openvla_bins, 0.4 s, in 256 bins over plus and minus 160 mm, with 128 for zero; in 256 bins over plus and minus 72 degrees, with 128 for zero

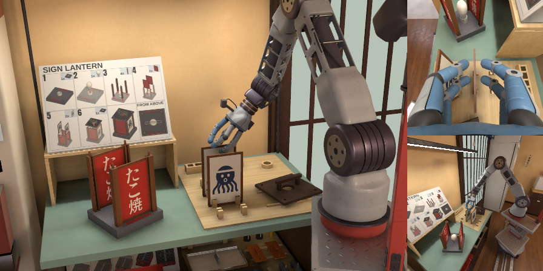R 45 31 1669, -63 76 13, -25 -36 90, 20, tips 18 -18 147, 18 18 147, -18 18 147, -18 -18 147. Base. Camera 1621, -3 -93 -36

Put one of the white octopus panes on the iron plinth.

123 143 132 128 129 128 10 128 134 128 128 123 128 128 122 128 128 133 128 128 128 128
